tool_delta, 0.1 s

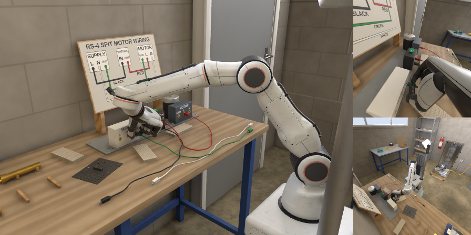R -164 519 1145, -30 91 30, 70 0 71, 0, tips 24 52 154, 26 80 156, 9 64 89, -14 61 79, -32 60 72. Base. Camera 1407, 0 36 93, 100 1 0

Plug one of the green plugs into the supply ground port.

R505500502500500500500t503512495i502488494m500500500r500500500l500500500 B500500500
